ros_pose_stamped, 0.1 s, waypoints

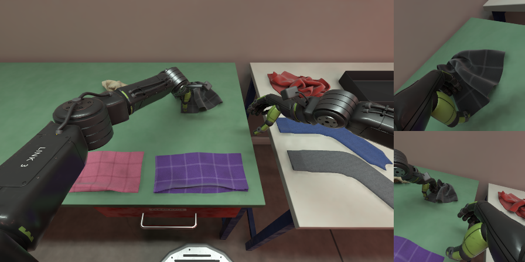R 491 -178 958, 1 50 -86, 100 1 2, 70, tips 15 4 124, 21 89 125, 4 89 125, -13 90 122, -27 89 109. L 689 45 841, 0 1 -100, -99 11 0, 46, tips 15 -16 124, 21 -77 125, 4 -77 125, -13 -78 122, -27 -80 109. Base. Head 0 52. Camera 100 -2 1402, 62 0 -79, 0 -100 0
right_pose: {position: {x: 0.4915, y: -0.1775, z: 0.9577}, orientation: {x: -0.677, y: -0.688, z: -0.191, w: 0.178}}
right_gripper: {position: 0.0697}
right_thumb: {thumb_x: 0.0151, thumb_y: 0.0043, thumb_z: 0.1244}
right_index: {index_x: 0.0213, index_y: 0.0889, index_z: 0.1251}
right_middle: {middle_x: 0.0038, middle_y: 0.0890, middle_z: 0.1251}
right_ring: {ring_x: -0.0128, ring_y: 0.0895, ring_z: 0.1218}
right_little: {little_x: -0.0273, little_y: 0.0887, little_z: 0.1093}
left_pose: {position: {x: 0.6891, y: 0.0451, z: 0.8410}, orientation: {x: -0.667, y: 0.745, z: 0.003, w: 0.003}}
left_gripper: {position: 0.0458}
left_thumb: {thumb_x: 0.0149, thumb_y: -0.0164, thumb_z: 0.1244}
left_index: {index_x: 0.0208, index_y: -0.0772, index_z: 0.1254}
left_middle: {middle_x: 0.0040, middle_y: -0.0771, middle_z: 0.1253}
left_ring: {ring_x: -0.0129, ring_y: -0.0781, ring_z: 0.1218}
left_little: {little_x: -0.0274, little_y: -0.0798, little_z: 0.1090}
base: {forward: 0.0000, left: 0.0000, turn_left: 0.000}
head: {pan: 0.004, tilt: 0.900}

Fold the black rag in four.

right_pose: {position: {x: 0.4916, y: -0.1767, z: 0.9575}, orientation: {x: -0.679, y: -0.686, z: -0.192, w: 0.179}}
right_gripper: {position: 0.0699}
right_thumb: {thumb_x: 0.0152, thumb_y: 0.0040, thumb_z: 0.1243}
right_index: {index_x: 0.0213, index_y: 0.0891, index_z: 0.1251}
right_middle: {middle_x: 0.0038, middle_y: 0.0892, middle_z: 0.1251}
right_ring: {ring_x: -0.0127, ring_y: 0.0897, ring_z: 0.1218}
right_little: {little_x: -0.0278, little_y: 0.0913, little_z: 0.1084}
left_pose: {position: {x: 0.6891, y: 0.0451, z: 0.8370}, orientation: {x: -0.667, y: 0.745, z: 0.003, w: 0.003}}
left_gripper: {position: 0.0462}
left_thumb: {thumb_x: 0.0150, thumb_y: -0.0161, thumb_z: 0.1244}
left_middle: {middle_x: 0.0044, middle_y: -0.0771, middle_z: 0.1253}
left_ring: {ring_x: -0.0129, ring_y: -0.0779, ring_z: 0.1218}
left_little: {little_x: -0.0273, little_y: -0.0797, little_z: 0.1090}
base: {forward: -0.0005, left: -0.0001, turn_left: 0.000}
head: {pan: -0.012, tilt: 0.896}
